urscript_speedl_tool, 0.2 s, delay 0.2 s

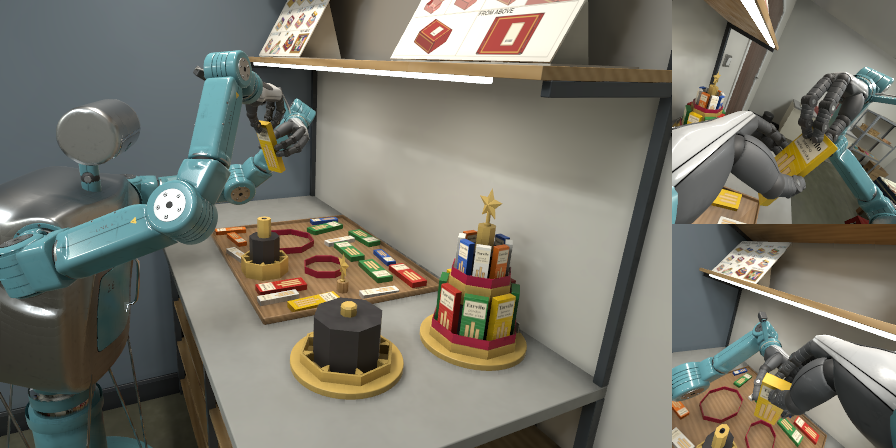R -159 145 1119, -9 84 53, 65 -36 67, 12, tips 15 32 124, 21 58 126, 4 60 125. L -143 198 1139, -63 34 -70, -74 0 67, 41, tips 16 -17 124, 21 -73 125, 4 -73 125. Base. Camera 568, 1 32 95, 100 -3 0

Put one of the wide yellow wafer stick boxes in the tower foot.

speedl(in_tool([0.000, 0.000, 0.000, 0.00, 0.00, 0.00]), a=5) # right
rq_move(255) # right
set_thumb([0.000, 0.000, 0.000]) # right
set_index([0.000, 0.000, 0.000]) # right
set_middle([0.000, 0.000, 0.000]) # right
speedl(in_tool([0.000, 0.000, 0.000, 0.00, 0.00, 0.00]), a=5) # left
rq_move(188) # left
set_thumb([0.000, 0.000, 0.000]) # left
set_index([0.000, 0.000, 0.000]) # left
set_middle([0.000, 0.000, 0.000]) # left
set_base([-0.002, -0.001, 0.00])
